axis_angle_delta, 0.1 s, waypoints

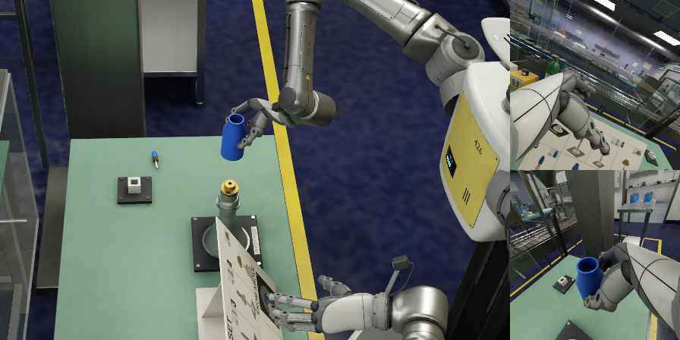R 571 -306 237, 65 14 -75, 21 -98 0, 50, tips 13 15 134, 26 81 135, 7 81 135, -11 46 60. L 535 276 395, 46 -77 -44, -88 -46 -12, 104, tips 9 10 133, 25 -112 135, 6 -113 135, -11 -113 131. Base. Camera 817 1113 1595, -15 -68 -72, -99 14 7

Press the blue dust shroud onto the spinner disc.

right position: 1.7 8.1 5.9; rotation: 0.03 0.02 1.00 9.3; gripper: 3.7; thumb: 0.4 4.2 -1.2; index: -0.3 -2.2 -0.6; middle: -0.1 -2.1 -0.8; ring: 0.0 -0.1 0.1
left position: 0.0 -0.1 0.0
base: 0.0 0.1 0.0
